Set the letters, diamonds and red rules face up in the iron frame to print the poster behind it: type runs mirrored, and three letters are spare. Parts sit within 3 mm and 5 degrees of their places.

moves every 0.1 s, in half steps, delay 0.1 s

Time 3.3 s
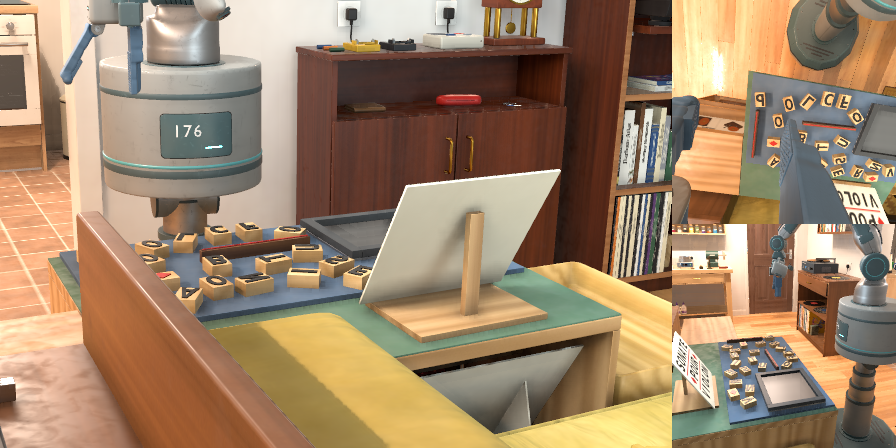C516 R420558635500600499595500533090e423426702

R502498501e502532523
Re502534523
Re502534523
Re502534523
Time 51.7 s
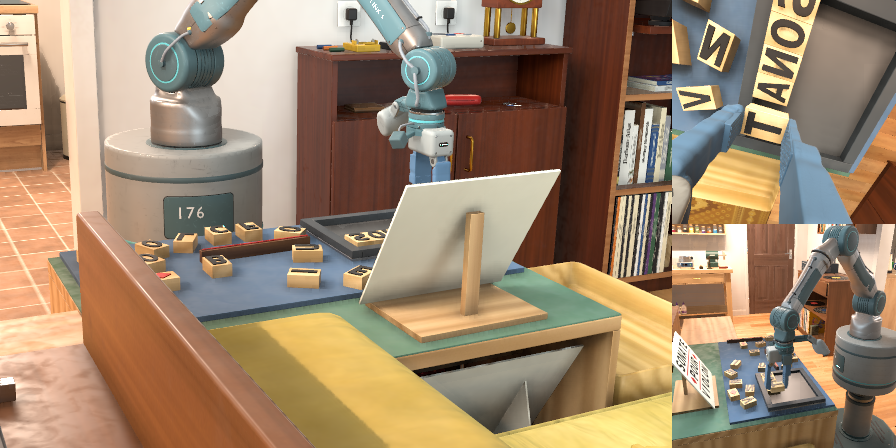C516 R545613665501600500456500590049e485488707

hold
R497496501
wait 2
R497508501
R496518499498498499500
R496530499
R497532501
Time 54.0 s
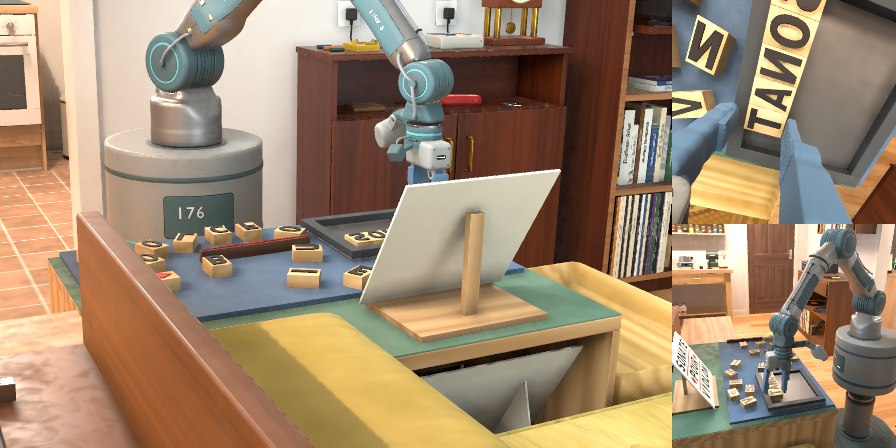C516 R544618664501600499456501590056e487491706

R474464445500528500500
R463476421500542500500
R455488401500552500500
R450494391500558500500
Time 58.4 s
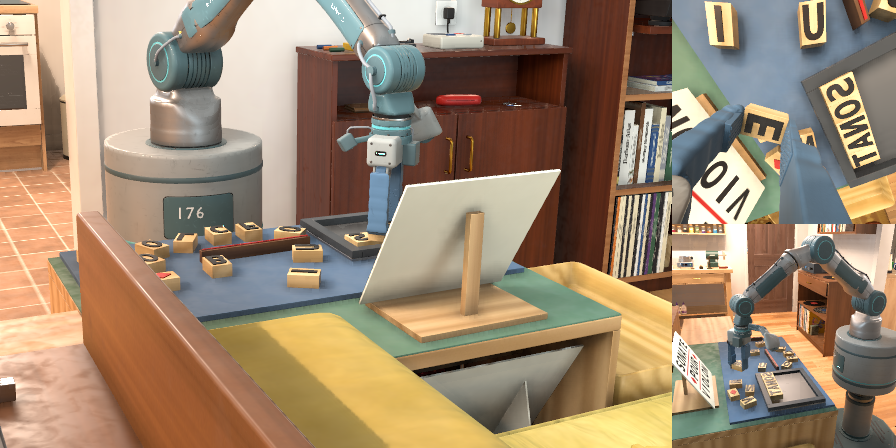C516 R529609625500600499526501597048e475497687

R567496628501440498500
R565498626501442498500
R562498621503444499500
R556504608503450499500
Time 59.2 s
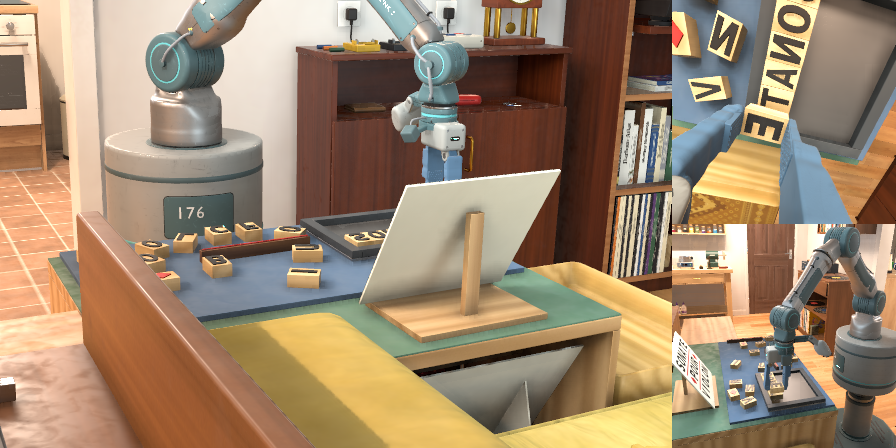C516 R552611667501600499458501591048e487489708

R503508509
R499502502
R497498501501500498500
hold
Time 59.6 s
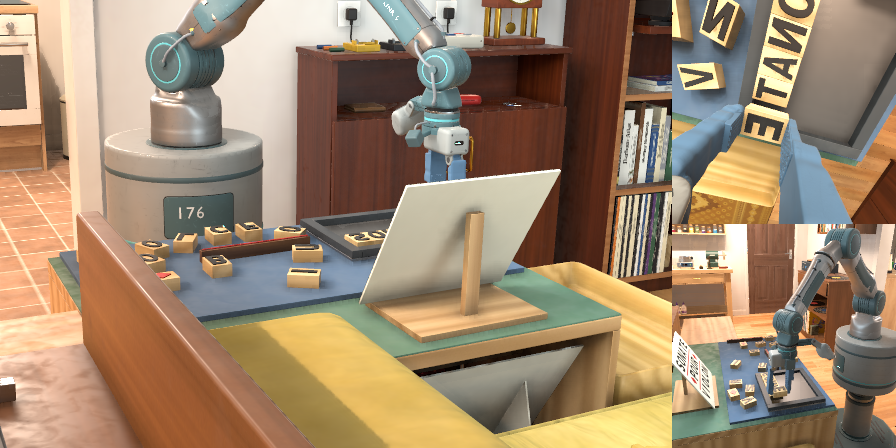C516 R553613669501600499456501590048e489490709

hold
R499508502
R500516500
R499520502
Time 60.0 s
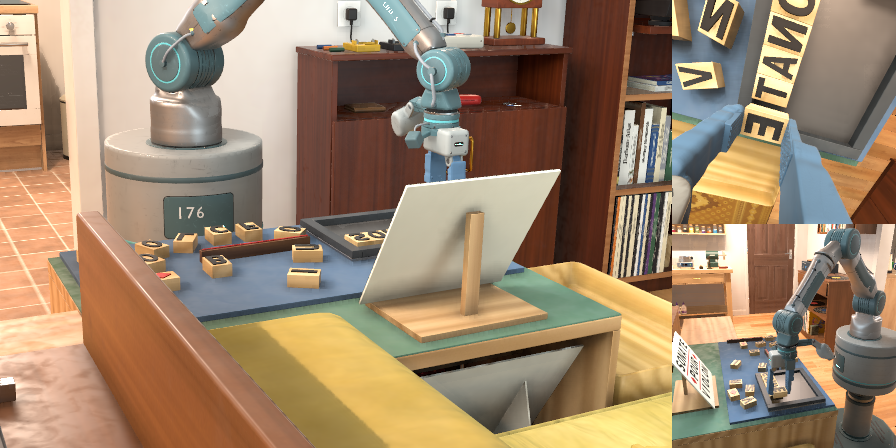C516 R553615669501600500456501590048e489491709

R497516501
R493510500
R492504497
R494506498
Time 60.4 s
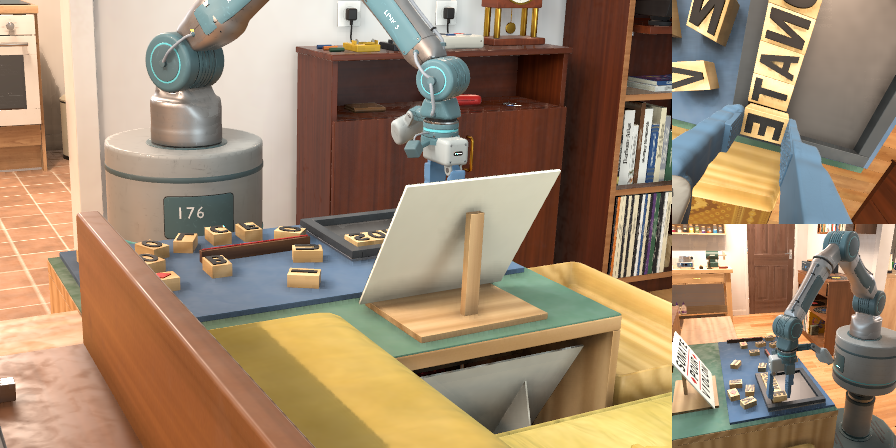C516 R552618668501600500456501590048e490493708

R497512501
R500518500
R502516497
R499510497
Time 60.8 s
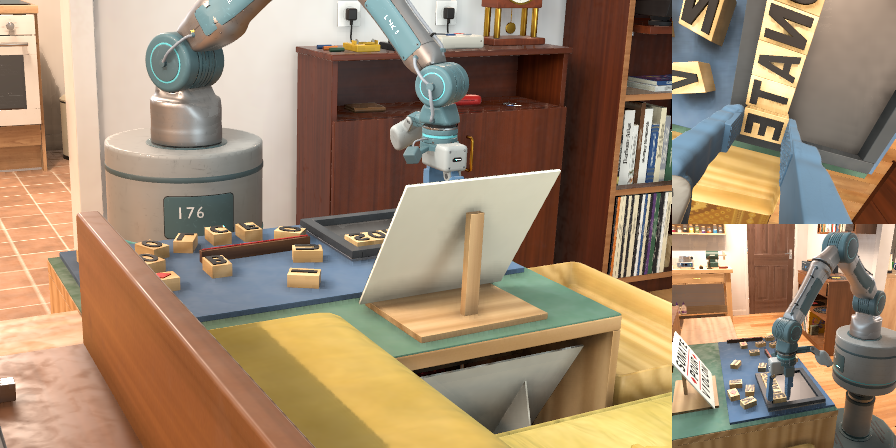C516 R552621668501600500456501590048e491494707

R498504499
hold
hold
R499498502500500500510
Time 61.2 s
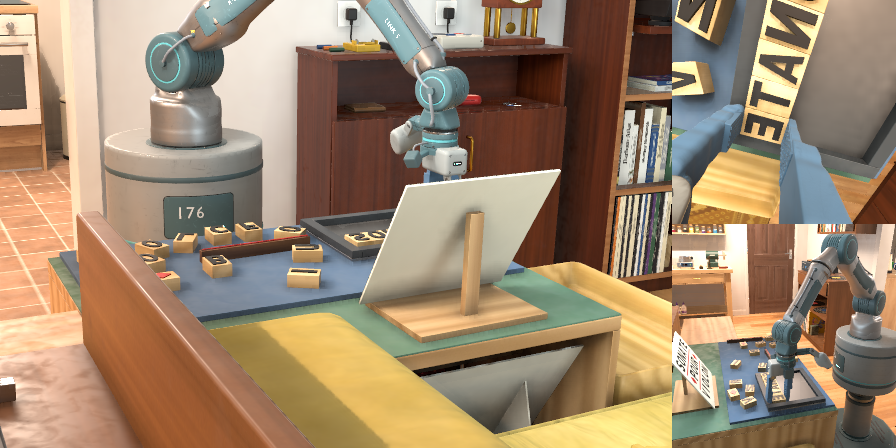C516 R552622668501600499456501590048e492495707

R498498503500500500507
hold
hold
hold
hold
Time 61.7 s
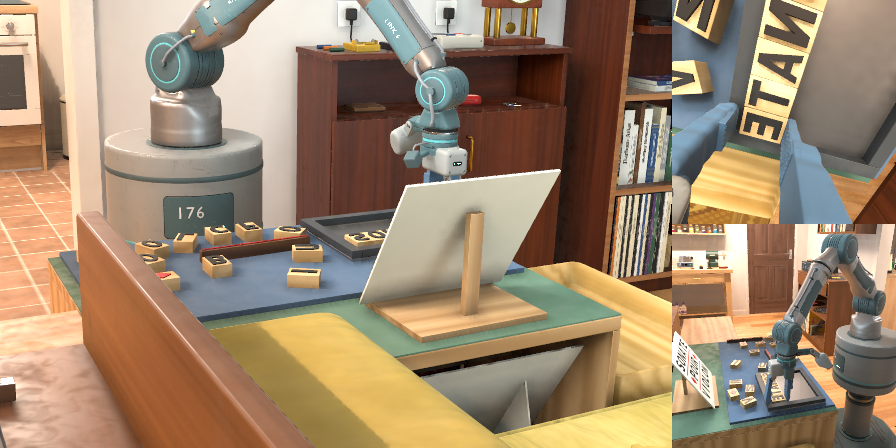C516 R552623668501600499456501590056e492495707

hold
R497478501
R496460499
R486448493500504500500
R469454485500510500500
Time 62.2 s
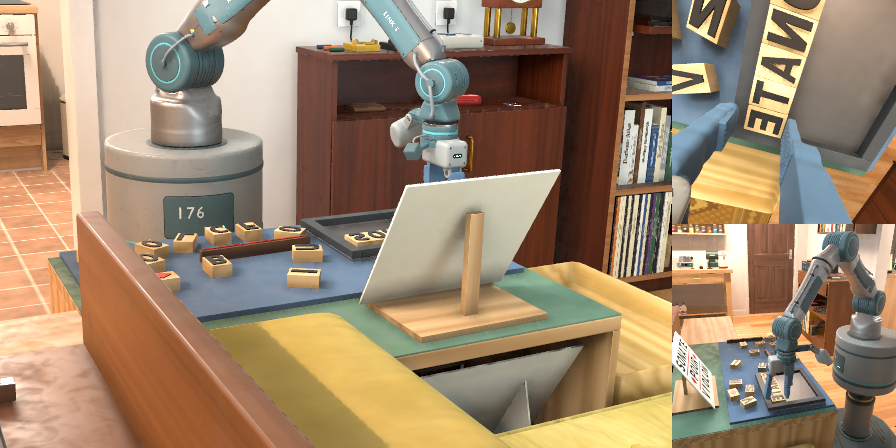C516 R552618668501600499456501590056e491493708

R443464467500518500500
R417474451500528500464
R395486438500536500500
R383492431500540500500
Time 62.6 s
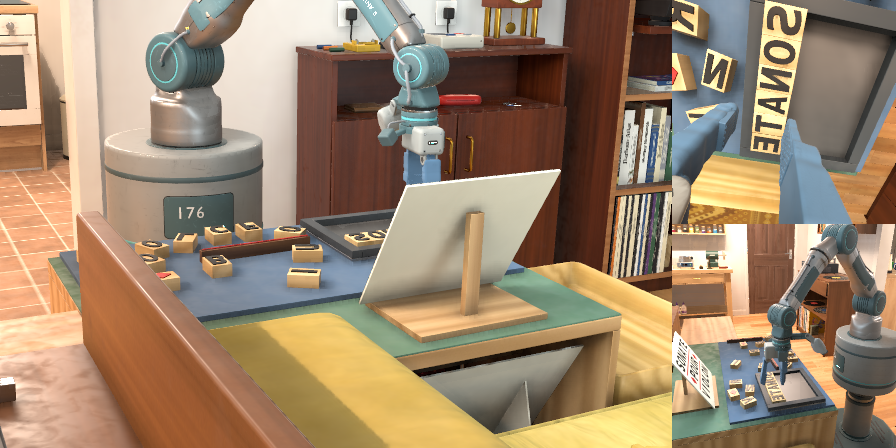C516 R540612660501600499470501595055e483487706

R377498429499542502500
R378498427499542502500
R377498429499542502500
R378496427499542502500
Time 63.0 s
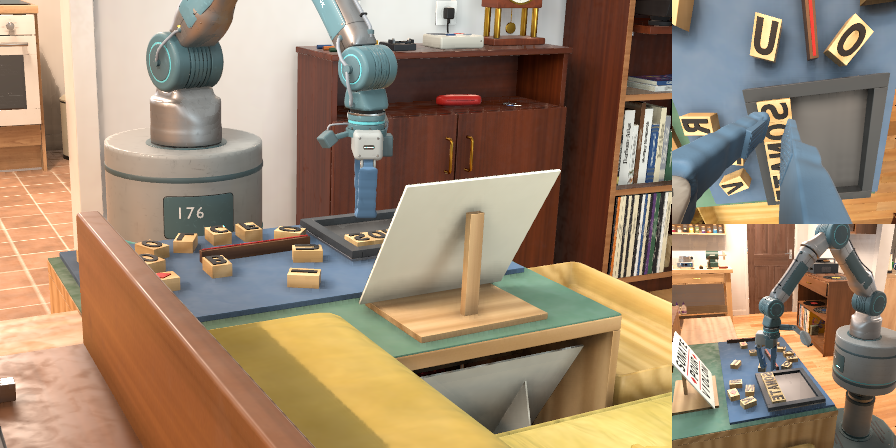C516 R515612645501600499499501600020e471483700

R375498428501542503500
R378496427499540502500
R376498426499540502500
R378496427499542502500
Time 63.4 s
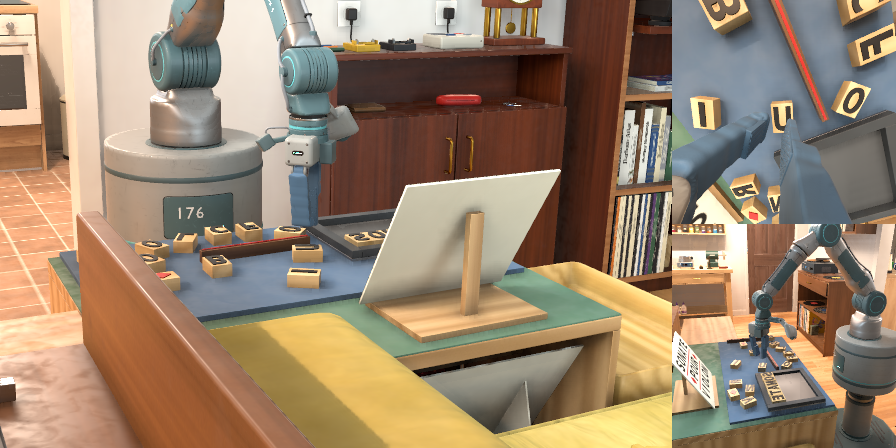C516 R491612631501600499527501596020e458481692

R378498427499542502500
R379498426499542502500
R378498427499542502500
R379498426499542502500
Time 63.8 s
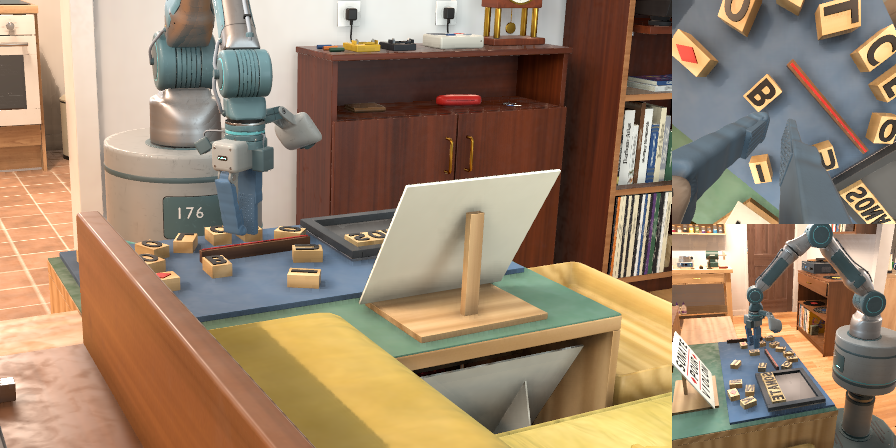C516 R466611616501600499554500584020e446483685

R379498426499542502500
R378500427499540502500
R382500428499540502500
R391502433499538502500
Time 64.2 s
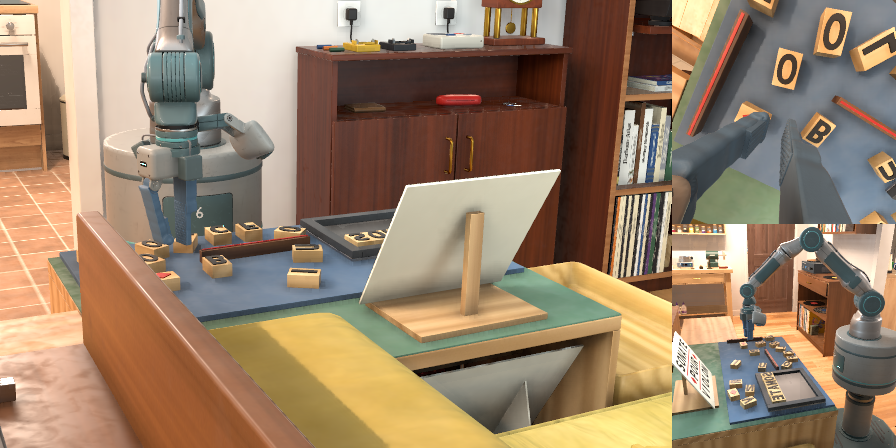C516 R441612601501600500576500565020e434488677

R407510444499532502500
R426514456498524503500
R450516470498516503500
R470514480499510502500
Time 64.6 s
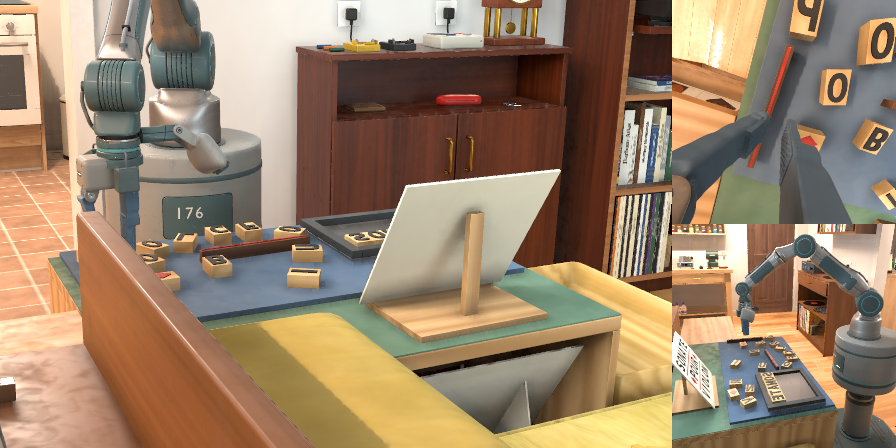C516 R423614591500600500588500547020e424495670

R487512494497506501500
R497506498
hold
R502498501
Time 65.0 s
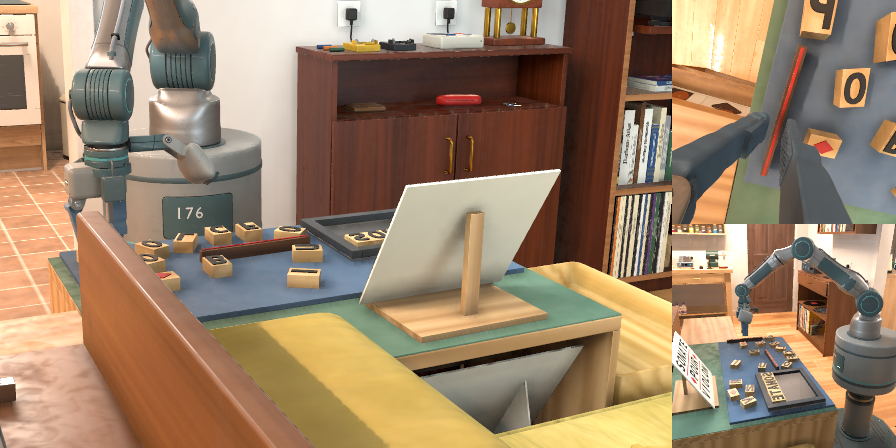C516 R420616589500600499590501544020e422498668

hold
hold
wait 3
R503498502
R505498503
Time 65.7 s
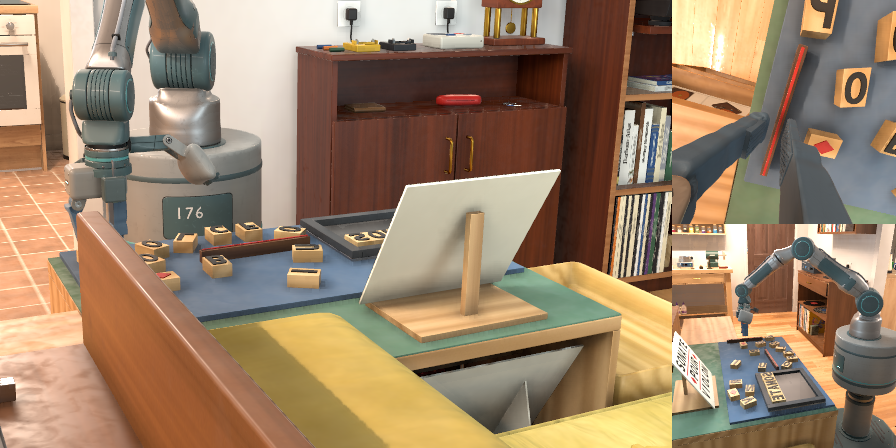C516 R421617589500600498590501544020e422498668

hold
hold
hold
R501508503
R502522504502500501500
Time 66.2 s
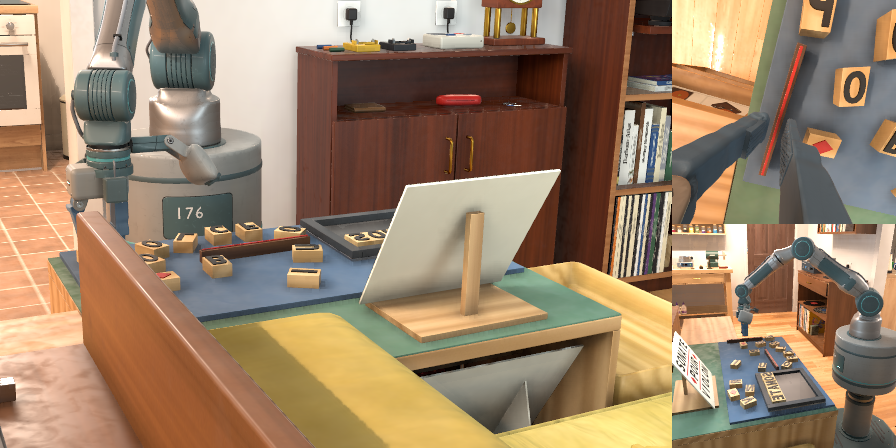C516 R421617589500600498590501544020e423498668

R501538503
R499542502
R499532502
R501516503
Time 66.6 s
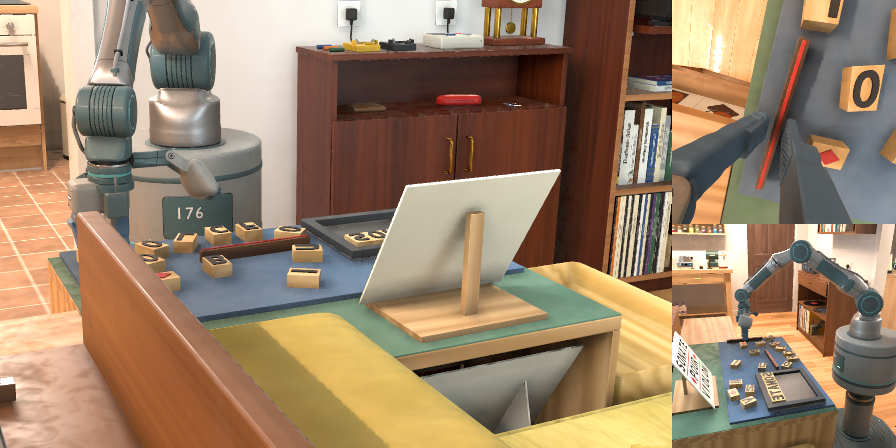C516 R421623589499600500590501544020e423502665

R501504503
hold
hold
hold
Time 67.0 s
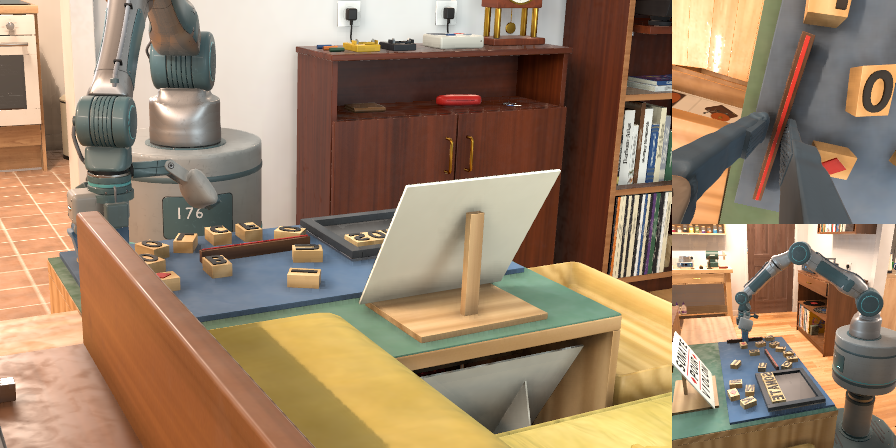C516 R421626589499600499590501544020e423503665

R502496501500500500487
hold
hold
hold
hold
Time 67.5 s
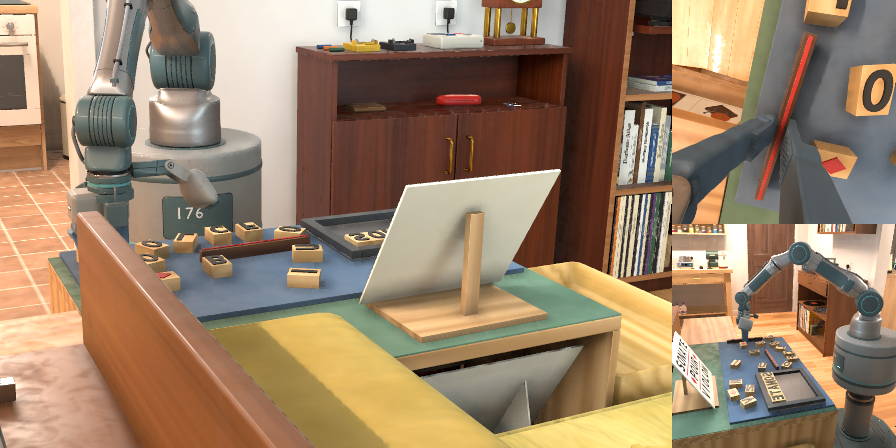C516 R421626589499600500590501544011e423503664

hold
R501482503
R501458503
R507434507498496499500
R517428514500492500500
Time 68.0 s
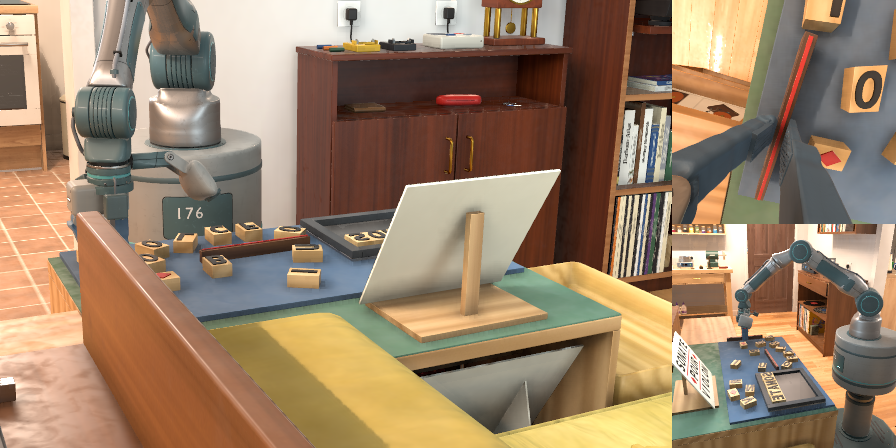C516 R421621589499600499590501544011e423501666

R539438528500484500500
R565458547500474500500
R587476564500466500500
R601488576500458500500
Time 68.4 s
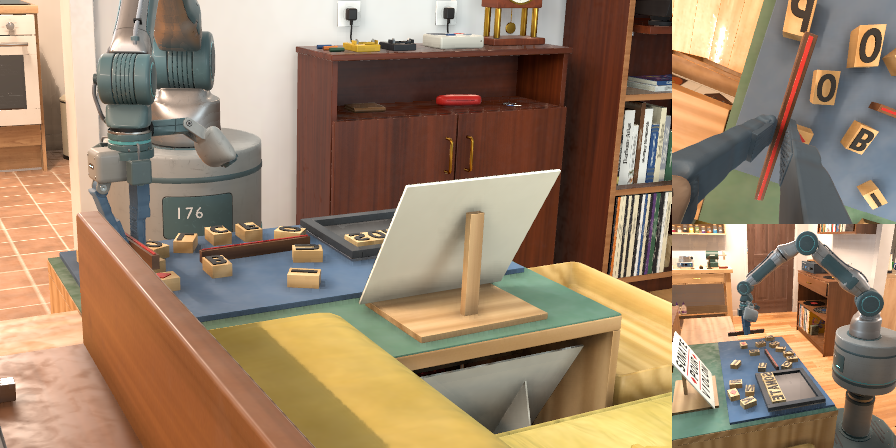C516 R430611596500600498583501556011e426492673

R608494580501456498500
R610496584499454497500
R610496584499454497500
R610498584501454498500
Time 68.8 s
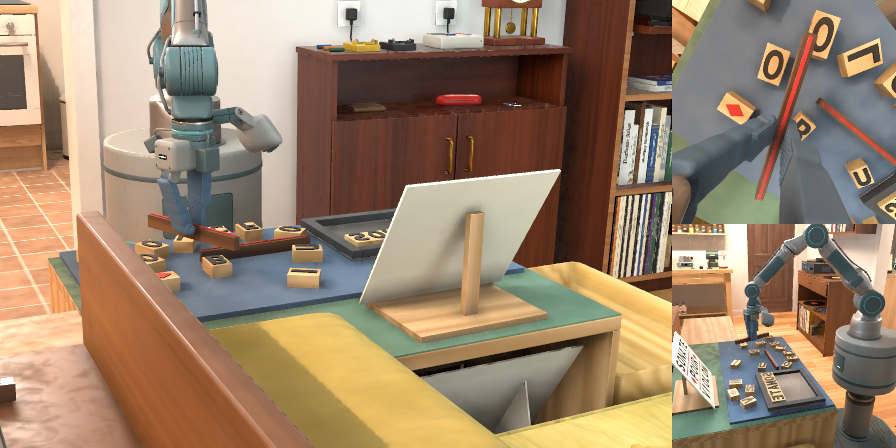C516 R452610611500600498561502579011e437484682

R611498582502454497500
R609498581502454497500
R609496581502454497500
R609496581501454498500
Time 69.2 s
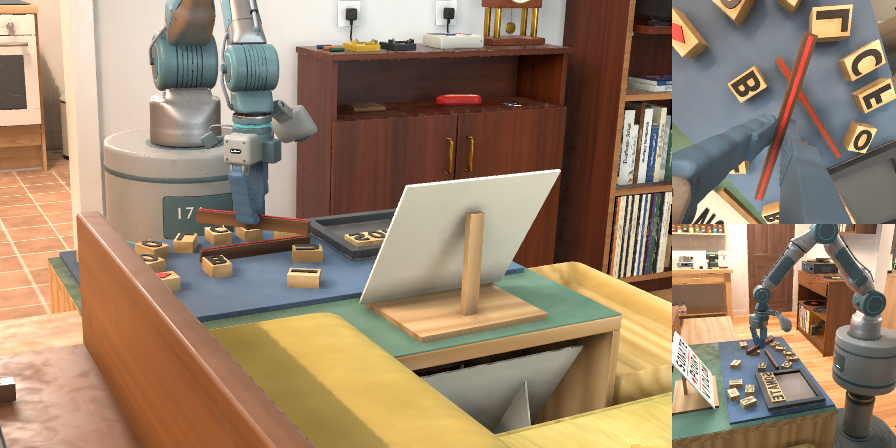C516 R474610628502600498533501594011e447479690

R611498582501454498500
R609498581501454496500
R609498581501454496500
R609496581502454497500
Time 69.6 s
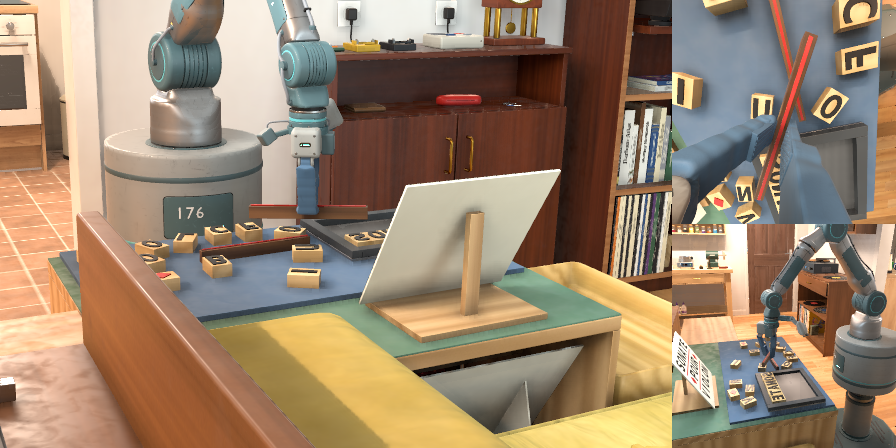C516 R497610644503600499501501600011e458477698

R608498580501456498500
R604500575502458497500
R592506567502462497500
R577512558502468497500
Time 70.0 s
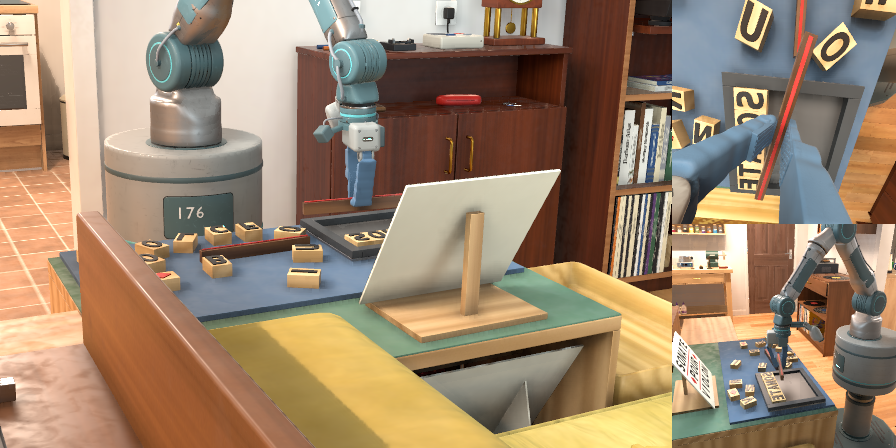C516 R518610659504600500471501596011e468477705

R556516542501476498500
R537516527501484498500
R519512515501492498500
R506508506
